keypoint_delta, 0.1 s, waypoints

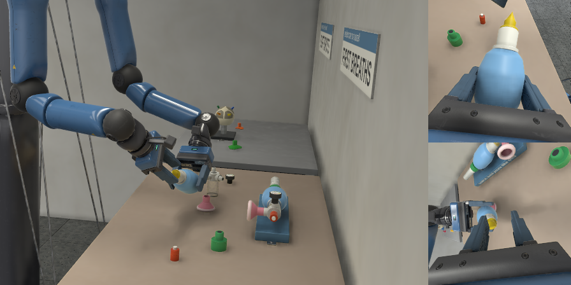R -83 416 1513, 56 62 55, -4 68 -73, 42. L -51 484 1631, -23 64 -73, -93 8 36, 74. Base. Camera 589, 1 21 98, 100 -6 0

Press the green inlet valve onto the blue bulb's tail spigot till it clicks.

R522503496497527485495517466 L501492498521520516486509513 B500500500
